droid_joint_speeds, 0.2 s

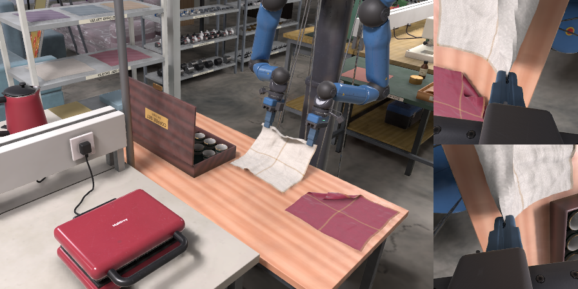R joints -47 -27 133 -12 -97 -36, 261 -91 136, 25 -4 -97, 95 -17 25, 2. L joints -24 -27 133 -3 -92 -77, 301 132 137, 24 -4 -97, -95 17 -24, 2. Torso joints 798. Base. Camera 1754 646 927, -73 -49 -48, -58 82 3

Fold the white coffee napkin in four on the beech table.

[0.71, 0.36, -0.28, 0.22, -0.06, -0.68, 1.00, 0.19, 0.56, -0.41, 0.05, -0.31, -0.20, 1.00, 0.000, 0.000, 0.000, 0.00]
